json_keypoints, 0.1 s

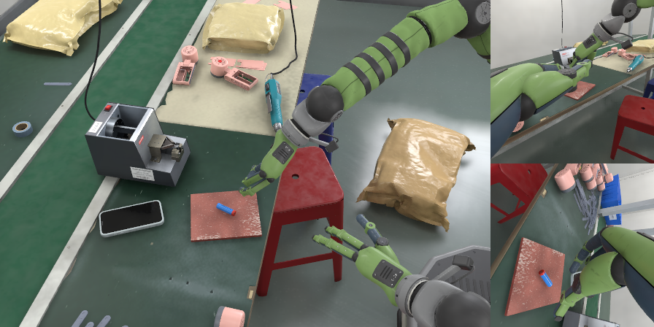R 804 92 115, 60 -20 -78, 24 97 -6, 36, tips 16 4 146, 15 77 144, 6 34 80. L 540 301 143, 15 -52 -84, -89 30 -34, 22, tips 79 -102 100, 32 -134 135, 6 -144 143. Camera 644 837 922, 16 -69 -71, -98 -21 -2
{"right": {"points": [732.1, 115.9, 208.3, 797.2, 65.1, 116.9, 810.6, 119.6, 113.4], "thumb": [15.8, 4.1, 145.8], "index": [15.2, 76.5, 143.7], "middle": [6.3, 34.1, 79.8]}, "left": {"points": [522.6, 363.7, 243.3, 521.6, 307.4, 135.3, 559.0, 294.6, 149.8], "thumb": [78.5, -102.0, 99.6], "index": [32.3, -134.1, 134.6], "middle": [5.9, -144.2, 143.2]}}

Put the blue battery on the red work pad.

{"right": {"points": [723.5, 111.8, 216.1, 788.2, 61.0, 124.4, 801.5, 114.8, 120.8], "thumb": [15.2, 4.8, 145.9], "index": [15.3, 76.3, 143.7], "middle": [6.3, 33.6, 80.6]}, "left": {"points": [522.7, 363.8, 243.2, 521.8, 307.5, 135.1, 559.3, 294.8, 149.7], "thumb": [78.1, -102.7, 99.2], "middle": [5.8, -143.6, 143.4]}}
